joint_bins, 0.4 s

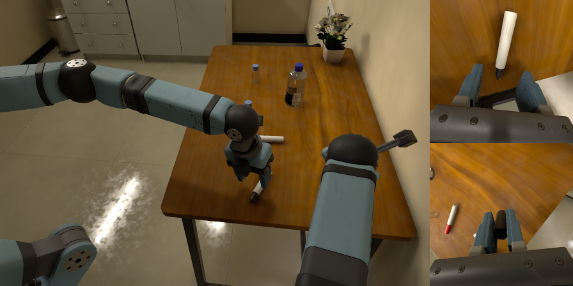R joints 88 49 -89 79 -98 51 -137, 796 -366 150, 58 23 -78, -7 -94 -33, 17. L joints 83 -16 -90 45 79 -77 85, 681 -208 67, 15 -11 -98, 38 -91 16, 52. Torso joints 140. Camera 346 -556 642, 40 60 -69, 80 -59 -5

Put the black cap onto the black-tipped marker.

128 128 128 128 128 128 128 0 123 123 127 114 126 133 119 81 128
